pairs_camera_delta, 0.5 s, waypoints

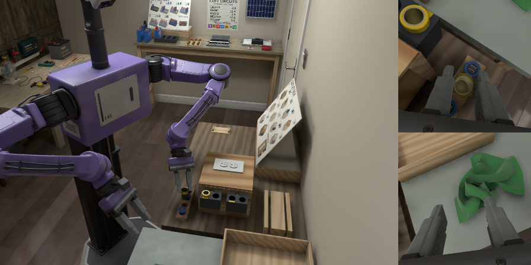R -170 261 893, 57 80 18, -43 48 -76, 50. L -55 214 1193, 14 99 -8, -97 12 -20, 29. Base. Camera 934, 1 -84 -54

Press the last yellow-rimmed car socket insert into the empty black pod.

R: position x=+0 y=+0 z=+0 | L: position x=+38 y=-104 z=-49 rotation rx=+0.4 ry=-0.1 rz=+0.2 grip=-29
